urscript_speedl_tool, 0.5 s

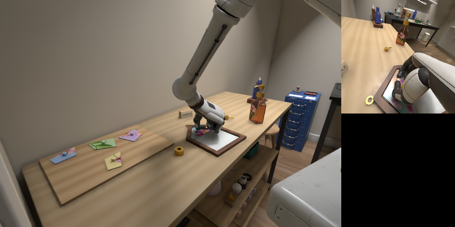R 169 382 758, -4 94 33, 99 0 12, 1, tips 24 50 154, 26 81 156, 9 63 96, -14 59 85, -30 57 77. Base. Camera 387, 0 36 93, 100 1 0

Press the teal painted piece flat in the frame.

speedl(in_tool([0.000, -0.001, -0.005, 0.00, 0.00, 0.00]), a=5)
rq_move(248)
set_thumb([-0.001, -0.006, 0.000])
set_index([0.000, 0.006, 0.001])
set_middle([0.000, 0.000, 0.000])
set_ring([0.001, 0.000, 0.002])
set_little([0.000, 0.000, 0.000])
set_base([0.000, 0.000, 0.000])
